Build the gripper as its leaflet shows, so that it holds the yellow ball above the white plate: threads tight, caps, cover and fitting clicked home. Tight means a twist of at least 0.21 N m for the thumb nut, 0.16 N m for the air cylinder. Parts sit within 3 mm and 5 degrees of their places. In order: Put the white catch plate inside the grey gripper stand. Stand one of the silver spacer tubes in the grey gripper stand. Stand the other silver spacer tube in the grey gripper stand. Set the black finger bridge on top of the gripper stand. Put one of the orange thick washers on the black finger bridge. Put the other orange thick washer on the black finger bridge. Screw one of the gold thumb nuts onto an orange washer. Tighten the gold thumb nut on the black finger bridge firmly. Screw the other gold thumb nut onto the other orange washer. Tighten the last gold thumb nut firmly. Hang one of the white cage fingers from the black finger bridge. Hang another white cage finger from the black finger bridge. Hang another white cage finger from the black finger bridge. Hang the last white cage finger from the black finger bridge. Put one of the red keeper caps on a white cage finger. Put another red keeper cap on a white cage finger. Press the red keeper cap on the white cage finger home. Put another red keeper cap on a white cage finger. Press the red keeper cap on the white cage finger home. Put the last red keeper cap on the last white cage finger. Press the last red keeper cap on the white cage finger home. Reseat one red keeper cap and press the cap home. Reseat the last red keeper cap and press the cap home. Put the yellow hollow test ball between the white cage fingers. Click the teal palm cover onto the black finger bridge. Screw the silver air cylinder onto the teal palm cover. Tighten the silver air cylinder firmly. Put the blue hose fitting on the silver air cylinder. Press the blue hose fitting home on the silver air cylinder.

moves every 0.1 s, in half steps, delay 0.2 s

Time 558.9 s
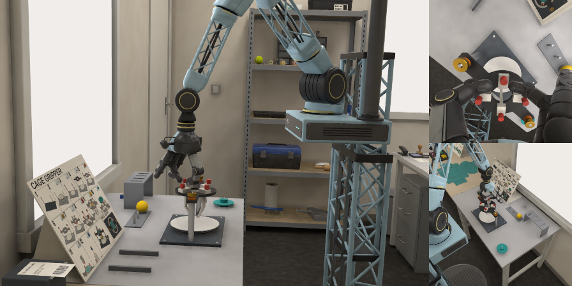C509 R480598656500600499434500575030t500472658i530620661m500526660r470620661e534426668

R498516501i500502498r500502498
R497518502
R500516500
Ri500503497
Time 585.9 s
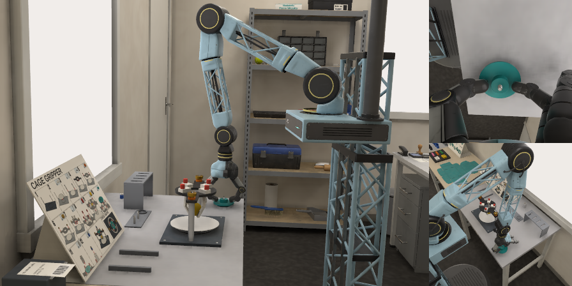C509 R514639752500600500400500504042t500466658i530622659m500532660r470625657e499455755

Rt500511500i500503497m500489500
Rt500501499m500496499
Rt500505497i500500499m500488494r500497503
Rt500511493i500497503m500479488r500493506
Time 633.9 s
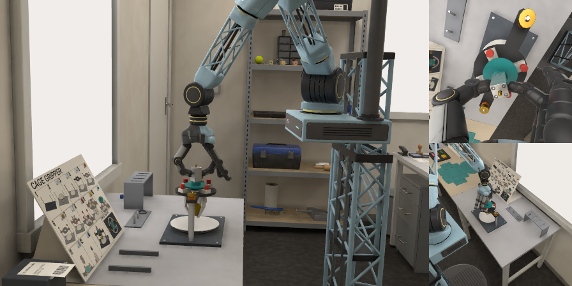C509 R489594668500600501596500529029t500473658i530595676m500525660r470604673e552429647

Rt500494500i500517491m500506500r500509494
Rt500497500i500516490r500509494
Ri500514490r500507495
Ri500512491r500505496
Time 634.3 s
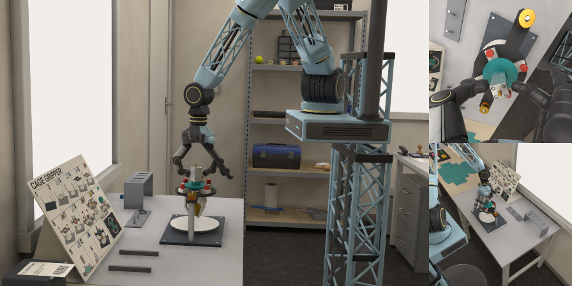C509 R489594668500600501596500529042t500466658i530612667m500532660r470613667e552429647

Rt500501500r500505496
Ri500504497r500507494
Rr500507494
R501498502
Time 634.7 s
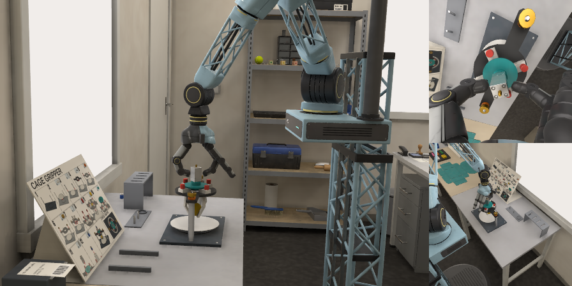C509 R489594668500600501596500529042t500466658i530624657m500532660r470620661e552429647

Ri500501499
hold
Ri500502498
hold
R498498501
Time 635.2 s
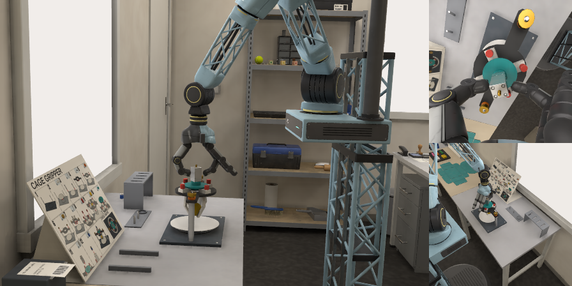C509 R489594668500600501596500529042t500466658i530623659m500532660r470624657e552429647

hold
R500500500
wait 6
R498480501e517492499
R495460506500498500500e526480508
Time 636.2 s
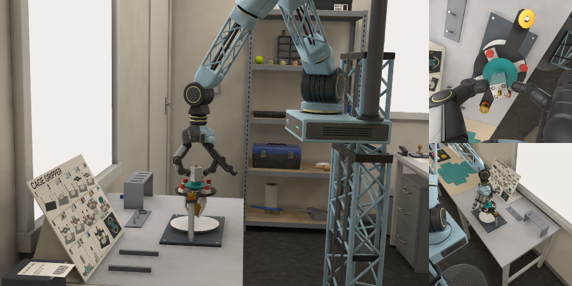C509 R489593668500600501596500529042t500466658i530623659m500532660r470625657e552429647

R471450538500490500500e502476529
R441456571500482500500e467482546
R421476591499476498500e438496551
R421494594499472498500e424510552
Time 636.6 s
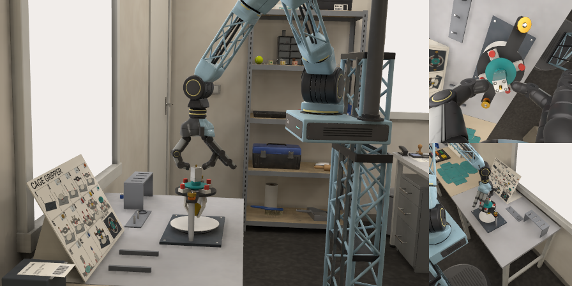C509 R484585673499600501594501533042t500466658i530623659m500532660r470625657e552425653

R423506593499470498500e418518554
R421512594500470500500e416522555
R418516596500468500500e414528559
R418520596499464498500e415532563
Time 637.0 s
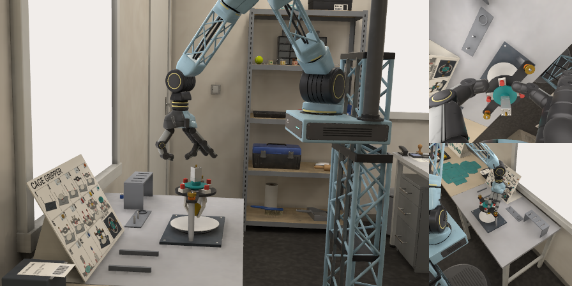C509 R468584693501600500585499552042t500466658i530623659m500532660r470625657e535428664

R417524599497464500500e417538566
R419526598498464501500e421542568
R419530595500462500500
R420534592500462500500
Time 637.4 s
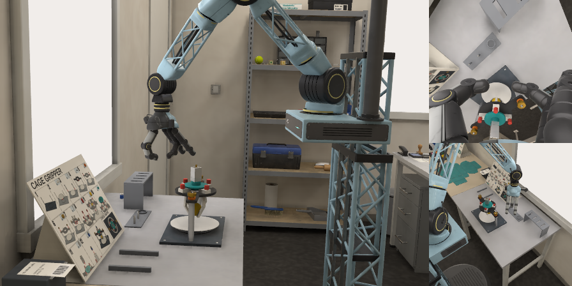C509 R450589714502600499568499573042t500466658i530623659m500532660r470625657e517437678

R418538594500462500500
R421542594500462500500
R423546593500464500500
R423552590500466500500
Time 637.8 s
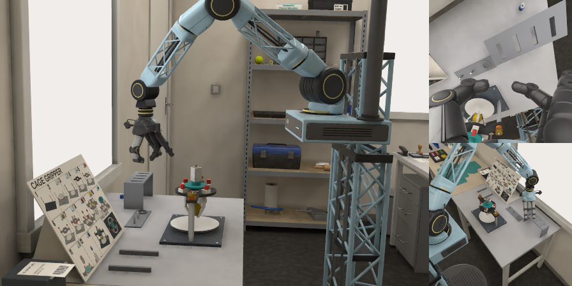C509 R433597734504600500545498590042t500466658i530623659m500532660r470625657e501449693

R425560586500466500500
R430568582498468501500
R436580575500472503500
R443590564501474502500
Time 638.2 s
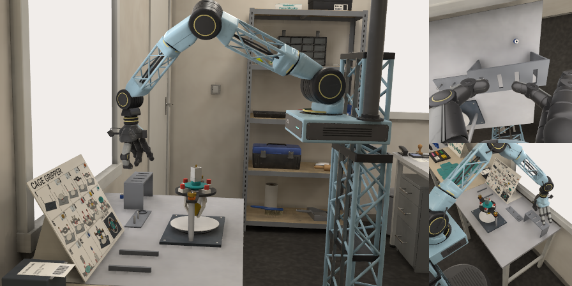C509 R417609753506600500519498598042t500466658i530623659m500532660r470625657e489467710

R460586543501480502500
R479572522500486503500
R492542506
R497514500501498504500
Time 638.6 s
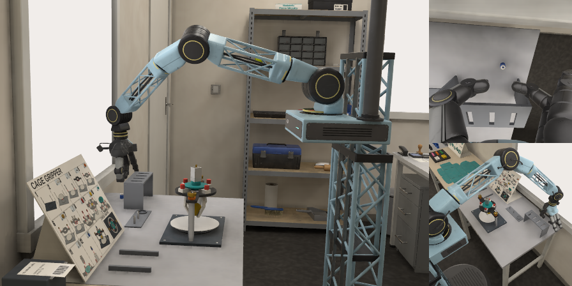C509 R407627765507600501502499600042t500466658i530623659m500532660r470625657e482486721

hold
R500500497
Rt500502500i500502498m500499500
Rt500505500m500495500
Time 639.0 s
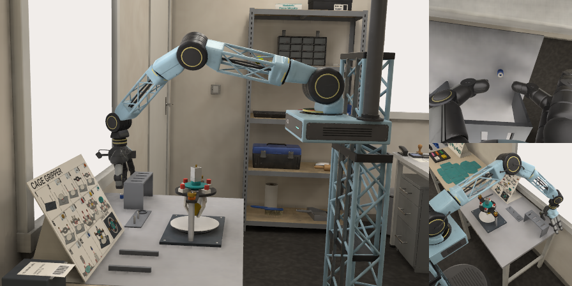C509 R407630766505600501500499600042t500466658i530623659m500532660r470625657e481487721

Rt500506500
Rm500495500
Rt500503500m500495500
Rt500502500m500496500
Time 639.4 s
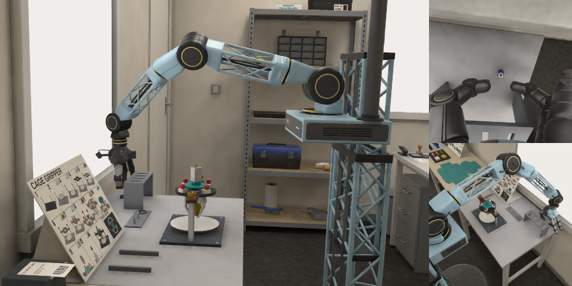C509 R406630765505600501500499600033t500471658i530622660m500528660r470625657e481487721

Rt500503500
Rt500501499i500502498m500496499r500499500
Rt500499500i500503497m500499500r500500499
Rt500499500i500503497m500499500r500501499
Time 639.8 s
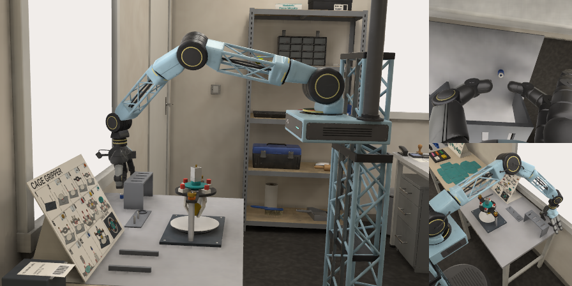C509 R406630765505600501500499600026t500474658i530622660m500523660r470624657e481487721

Rt500501500i500505496m500501500
hold
Ri500503497
hold
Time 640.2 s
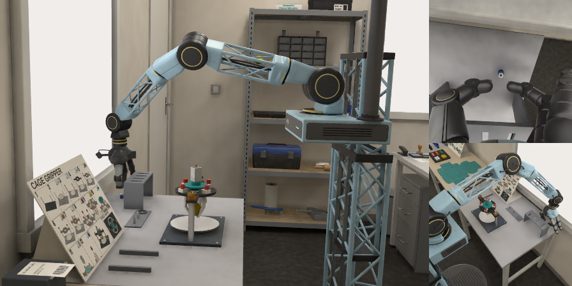C509 R406630765505600501500499600025t500473658i530623658m500522660r470625656e481487721

R502512503
R504526505
R501536504
R500536503
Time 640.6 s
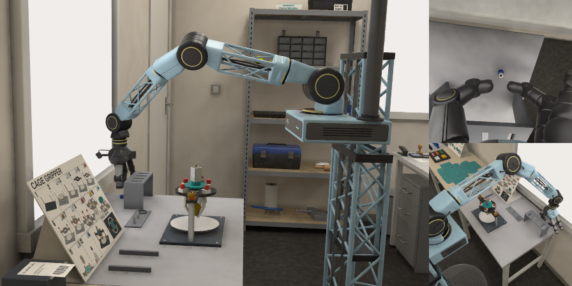C509 R407632766505600501500499600025t500474658i530625657m500523660r470625657e481489722

R501536502
R500536500e494534495
R500530500e495528494
R500520497e496518498
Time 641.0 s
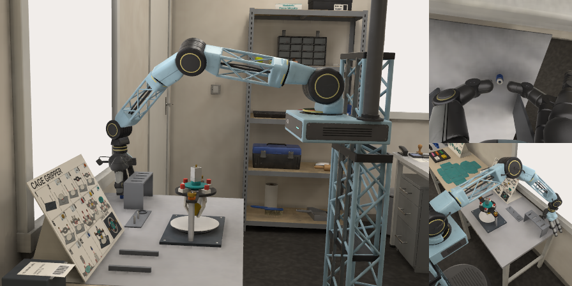C509 R407640766505600501500499600025t500474658i530625657m500523660r470625657e480495722

Re500502503
R501502502
hold
hold
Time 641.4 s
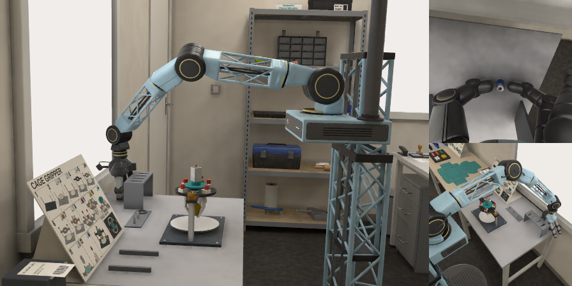C509 R407643766505600501500499600025t500475658i530625656m500523660r470625657e479497722

hold
Rt500504500m500496500
hold
Rm500495500
Rt500503500m500495500
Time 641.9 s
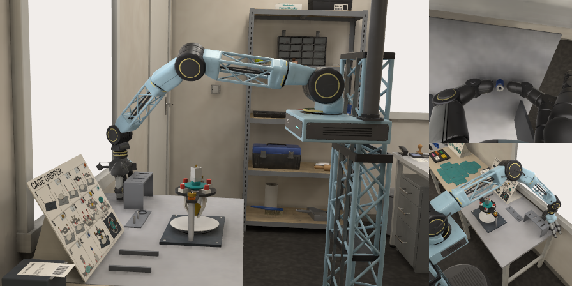C509 R407643766505600501500499600020t500477657i530625656m500520660r470625657e479497722

Rt500503501
Rt500503501m500496501
Rt500499500m500500501
Rt500503498i500497503m500492496r500497502
R500502500t500509494i500493506m500483489r500493506
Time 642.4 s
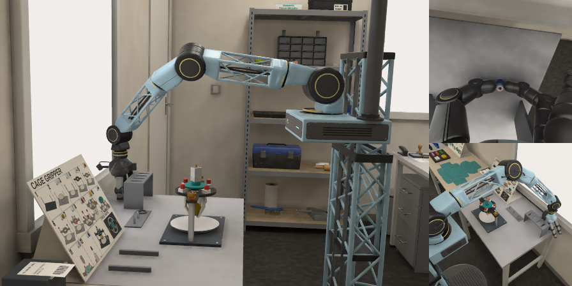C509 R407643766505600501500499600012t500480658i530625656m500516660r470625657e479497722

R500484500t500515491i500493506m500476483r500493506
R500458500i500492506m500478486r500492506
R502420499t500516492i500492506m500477486r500492506
R505390496502498499500i500492506r500492506
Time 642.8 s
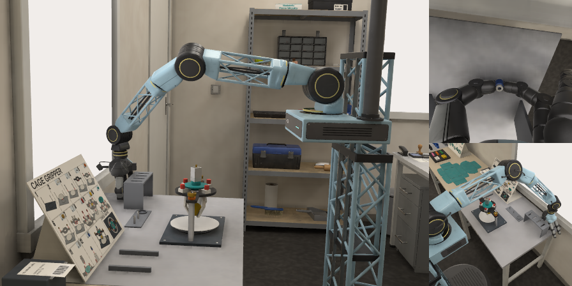C509 R407641766505600501500499600009t500480656i530619662m500513658r470618662e480494722

R515376483502496499500i500492505m500476485r500492505
R529380465499494498500i500492505r500492505
R544392449499492498500i500492505r500492505
R555404434500490497500i500492505r500492505
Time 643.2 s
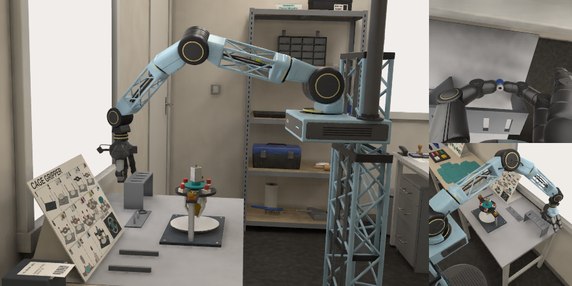C509 R409619764504600502498498600009t500481657i530608669m500514659r470608669e486473717

R564418423500490497500
R569428416500490497500
R572436414500490497500e562418437
R575442411500488497500e566424439
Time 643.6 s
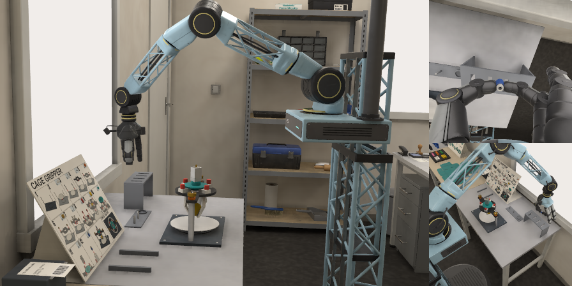C509 R421599749504600502491498600009t500481657i530600674m500514659r470600675e497451706

R579448406500488497500e568428445
R579454406500488497500e569432449
R579458406499488498500e570438451
R581462405499488498500e571442455
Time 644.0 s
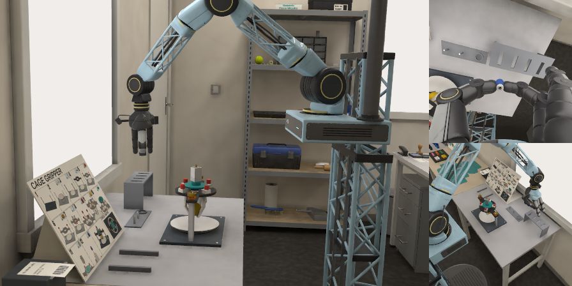C509 R437587731504600503483498599009t500481657i530600675m500514659r470599675e512435694

R582466404500488497500
R582470404500488497500
R584474402500488497500
R583478401499490498500
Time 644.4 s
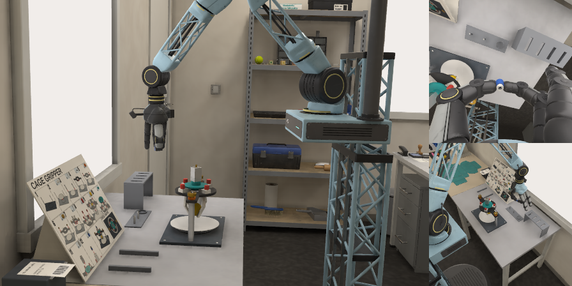C509 R454579710504600503474498597009t500481657i530600675m500514659r470599675e528422685

R583482401499490498500
R582486404500490497500
R584492402500490497500
R582500404499492498500
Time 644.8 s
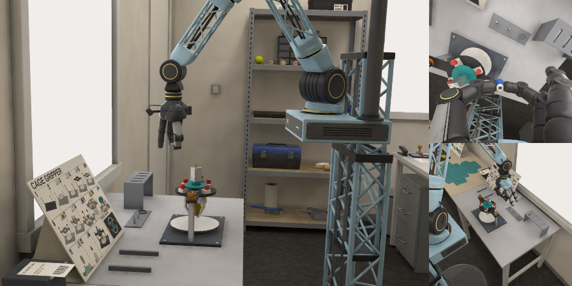C509 R471575689503600504467498594009t500481657i530600675m500514659r470599675e544415677

R566512421499494498500
R545522447499496498500
R522520473
hold
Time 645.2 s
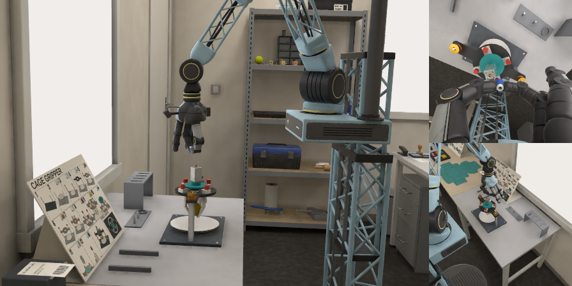C509 R487575671504600504462498592009t500481657i530600675m500514659r470599675e553413671

hold
hold
R500510500
R500520500
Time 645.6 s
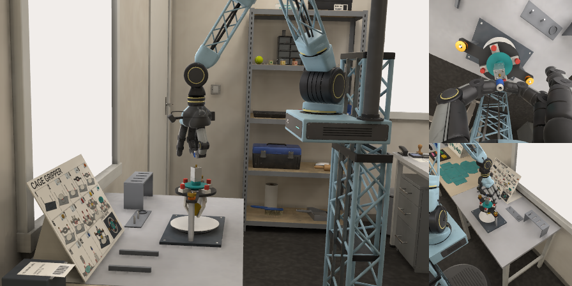C509 R488577669504600504462498592009t500481657i530600675m500514659r470599675e552413671

R501526502
R500524503
R500520500500498500500
R500516500
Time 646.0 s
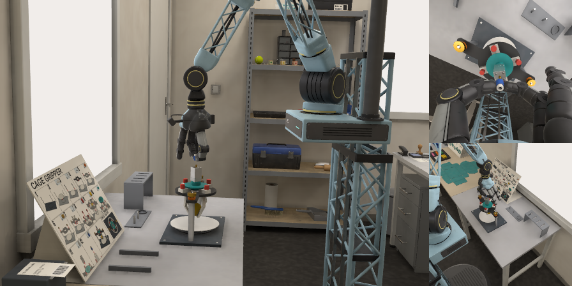C509 R489582669504600504462498592009t500481657i530600675m500514659r470599675e549415669

R500510500
hold
hold
R500490500
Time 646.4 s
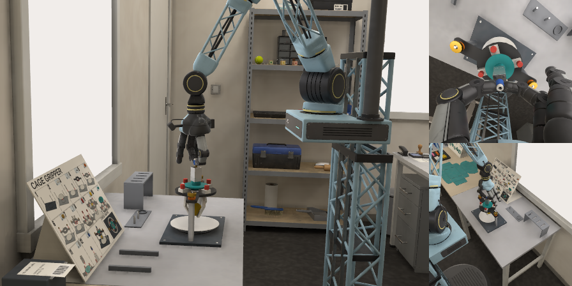C509 R489584669504600504461498592009t500481657i530600675m500514659r470599675e548417669

R500474500
R500466500
R501468502
R498480501
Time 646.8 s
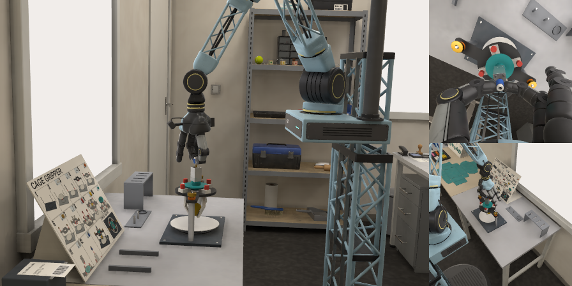C509 R489581669504600504461498592009t500481657i530600675m500514659r470599675e551414670

R500492500
hold
R500500500
R500502500
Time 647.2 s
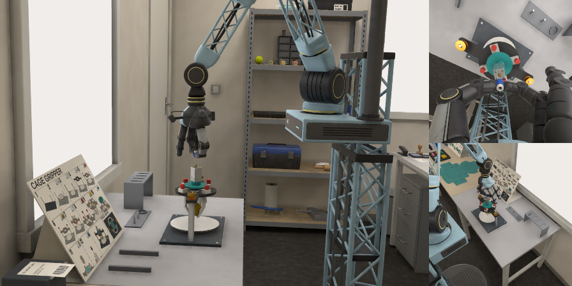C509 R488577669504600504461498592009t500481657i530600675m500514659r470599675e552413671

R500510500
R500520500
R500524503
R500524503
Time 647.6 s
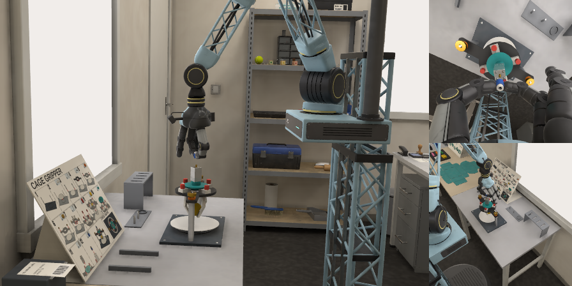C509 R489579669504600504461498592009t500481657i530600675m500514659r470599675e551414670

R500522500
R500518500
R500510500
hold
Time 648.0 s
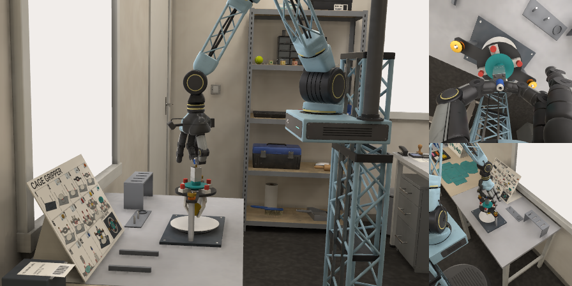C509 R489584669505600504461498592009t500481657i530600675m500514659r470599675e547417669

hold
hold
R500504500t500508496m500487493
R500506500t500499500m500499500
Rm500500501
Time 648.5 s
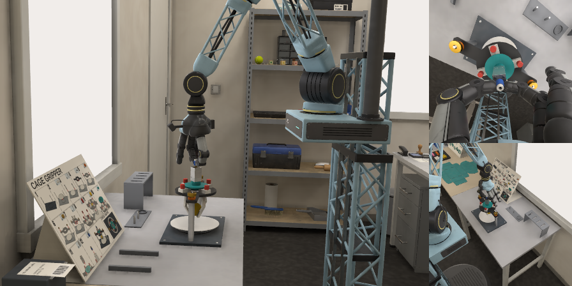C509 R489585669504600504461498592009t500481657i530600675m500514659r470599675e547417669

Rt500499500m500501500
Rt500499500
Rm500500499
R500498500t500495500i500502499m500504499r500502499
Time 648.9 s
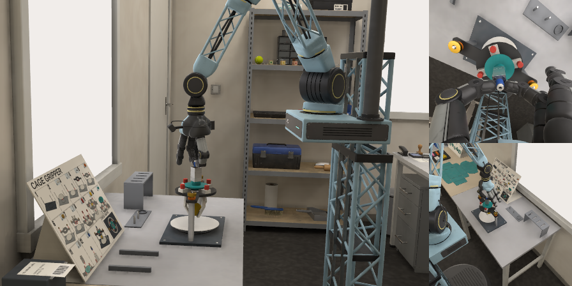C509 R489585669504600504461498592013t500480657i530600675m500516660r470599675e547417669

R500494500t500491500i500513492m500510499r500513492
R500484500i500515491m500510500r500519488
R498474501t500497501i500514490m500506501r500518487
R496474508i500511492r500511491
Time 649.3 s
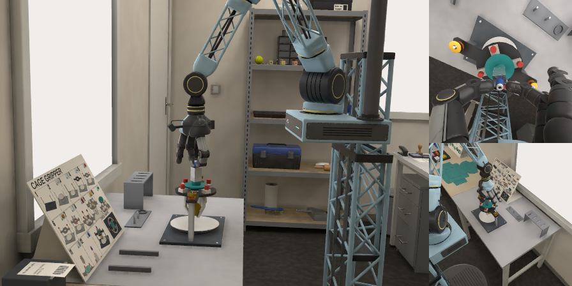C509 R489584669504600504461498592027t500473657i530610669m500524659r470610668e548416669

R494480515i500509492r500505496
R490490523i500508493m500499500r500509492
R486496528
R492502522r500505496
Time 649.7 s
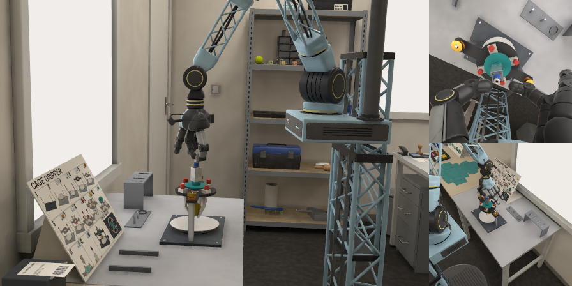C509 R487580672504600504461498592029t500472658i530622659m500526660r470620662e550414672

R496504508r500504496
R500506500r500502498
R502506499
R502508499
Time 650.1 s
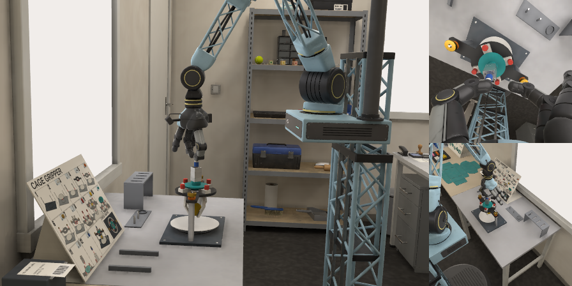C509 R486580674504600504461498592029t500473658i530624657m500525660r470624657e548414673

R503510498
hold
R502508499
hold
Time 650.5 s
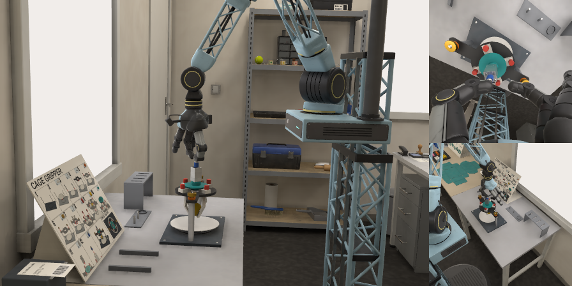C509 R486581674504600503461499592027t500474656i530624657m500525660r470625657e547415673

Rt500498503
hold
Rt500497504
hold
Rt500496504
R502510499t500496504
Rt500495505
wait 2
R501504502t500494505
R500496503
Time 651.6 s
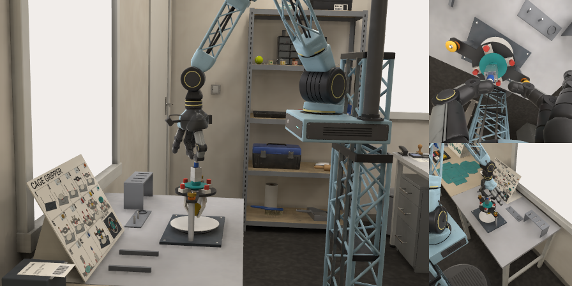C509 R486581674504600502461499592027t500475657i530624657m500525660r470625657e547415673

R500482503t500494505
R502472499
R502476499t500500499e522492496
Rt500503497
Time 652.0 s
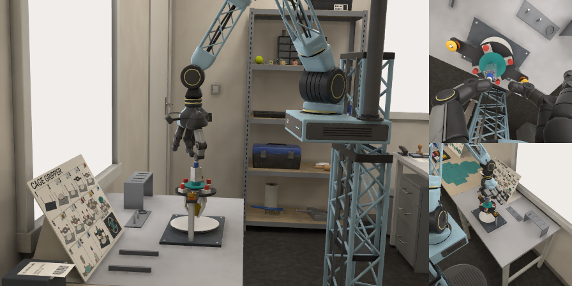C509 R486577674504600503461499592032t500469662i530624657m500525660r470625657e550413674

hold
Rt500503498
R500496503
R501480502498500501500t500501499
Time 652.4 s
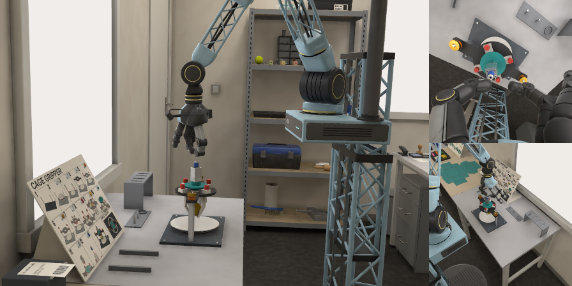C509 R486576674504600504461498592029t500472659i530624657m500525660r470625657e552413673

R503460500497500502500
R512434499496500505500
R520418497495500506500
R525432496
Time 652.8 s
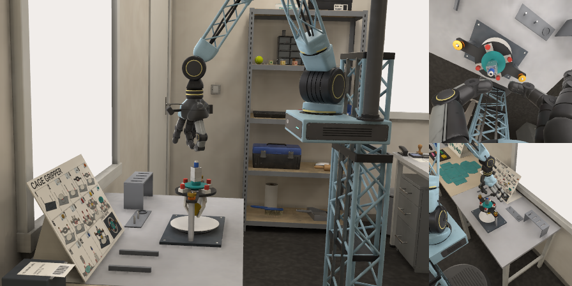C509 R487568674502600502461499592028t500473658i530624657m500525660r470625657e558408678

R523458497497500502500
R510482497
hold
R500500500
